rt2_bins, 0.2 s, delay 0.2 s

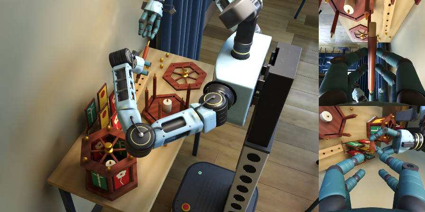R 443 -37 403, 1 71 -71, 1 71 71, 28, tips 19 -22 131, 19 22 131, -19 22 131, -19 -22 131. L 424 62 311, -1 -71 -71, 100 0 -1, 11, tips 18 14 131, 19 -13 131, -19 -14 130, -19 14 131. Base. Camera -65 1085 1285, 25 -64 -73, -92 -39 2

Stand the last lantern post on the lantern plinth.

0 128 137 119 128 128 128 192 128 128 128 128 128 128 128 128 128 128 128 128 128 128 128 128 128 128 255 128 128 128 128 128 128 128 128 128 128 128 128 128 128 128
